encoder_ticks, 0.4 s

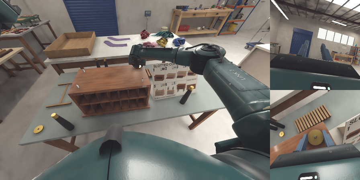R joints 89 19 -101 66 53 -65 77, 694 -146 269, 62 -19 -76, -29 -96 0, 50. L joints 73 68 -53 128 -10 -50 85, 520 260 667, 89 -9 46, -10 -100 0, 42. Torso joints 377. Base. Head -11 47. Camera 107 -15 644, 67 -12 -73, -18 -98 0
3056,2262,902,2801,2655,1307,2920,50,2876,2821,1447,3509,1930,1483,3016,42,377,0,0,2048,1927,2585

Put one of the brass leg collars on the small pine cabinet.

3053,2249,903,2799,2657,1300,2924,40,2874,2823,1448,3508,1929,1485,3019,42,377,0,0,2048,1927,2585
